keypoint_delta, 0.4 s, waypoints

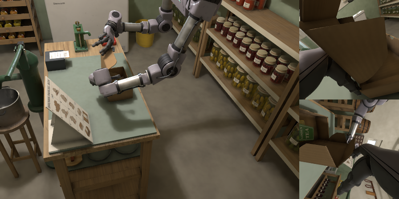R -237 687 1181, -70 48 -53, 53 -14 -83, 96, tips 15 -12 123, 26 104 125, 5 106 125, -11 40 66, -27 37 59. L -211 853 1064, 1 98 20, 46 18 -87, 96, tips 15 12 123, 26 -105 124, 5 -107 126, -11 -40 66, -27 -38 59. Base. Camera 1726, 4 66 75, 100 -6 0

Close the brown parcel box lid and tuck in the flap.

R517538494500500504497502502t500500500i500502500m500501500r500500499l500500500 L500500500t500500500i500499500m500500500r500500500l500500500 B500500500
